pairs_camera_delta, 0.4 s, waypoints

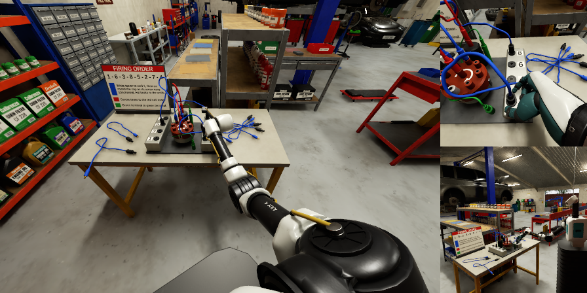R -80 -61 855, -60 54 59, 30 -54 79, 21, tips 15 22 124, 15 74 125, 7 43 70, -10 41 60, -22 40 55. Base. Head -30 42. Camera 652, 1 -72 -69

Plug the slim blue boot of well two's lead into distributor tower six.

position x=+46 y=-58 z=-61 grip=-1 thumb thumb_x=+0 thumb_y=-1 thumb_z=+0 index index_x=+0 index_y=-3 index_z=+0 middle middle_x=-1 middle_y=+0 middle_z=+5 ring ring_x=+0 ring_y=-1 ring_z=+5 little little_x=+1 little_y=-1 little_z=+4 | base forward=+0 left=+0 turn_left=+0.0
